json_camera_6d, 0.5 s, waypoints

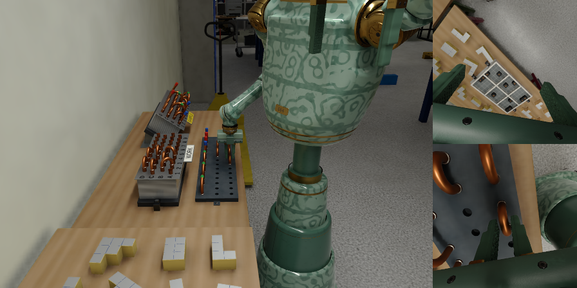R 61 53 1491, 1 90 43, 100 -1 -1, 19. L 196 -141 495, 2 90 43, 54 35 -76, 110. Base. Camera 727, -2 -90 -43
{"right": {"position": [0.061, 0.053, 1.491], "rotation": [0.009, -0.432, 0.902, 1.000, -0.007, -0.013], "gripper": 0.019}, "left": {"position": [0.196, -0.141, 0.495], "rotation": [0.841, -0.244, 0.483, 0.541, 0.352, -0.763], "gripper": 0.110}, "base": [0.000, 0.000, 0.000]}

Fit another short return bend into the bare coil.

{"right": {"position": [0.061, 0.055, 1.492], "rotation": [0.009, -0.432, 0.902, 1.000, -0.006, -0.012], "gripper": 0.000}, "left": {"position": [0.196, -0.140, 0.495], "rotation": [0.841, -0.244, 0.483, 0.541, 0.353, -0.763], "gripper": 0.110}, "base": [0.000, 0.000, 0.000]}
